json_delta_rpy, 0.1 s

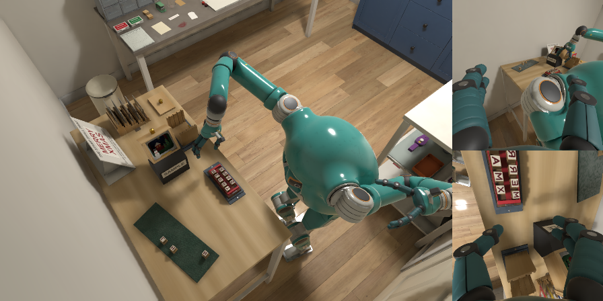R 456 -193 149, 31 16 -94, 90 28 34, 81, tips 0 -50 145, 12 49 147, -12 49 146. L -1 302 311, 94 -32 -9, -32 -95 -2, 126, tips 0 75 145, 12 -74 147, -12 -74 147. Base. Camera 580 531 1245, -15 -53 -84, -94 33 -3

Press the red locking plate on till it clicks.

{"right": {"position": {"x": 0.6, "y": -1.6, "z": 0.3}, "rotation": {"roll": 0.4, "pitch": -0.4, "yaw": 0.0}, "grip": 0.65}}
